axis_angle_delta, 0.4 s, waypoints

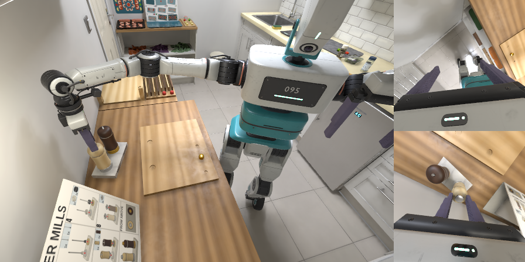R 410 -684 179, 0 0 -100, 68 73 0, 41. L 345 140 382, 0 0 -100, 0 -100 0, 128. Base. Camera 761 -215 719, -69 -13 -71, -23 97 4

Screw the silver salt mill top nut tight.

right position: 0.0 0.0 0.0; rotation: 0.10 -0.16 -0.98 0.1; gripper: 1.1
base: 0.0 0.0 0.0
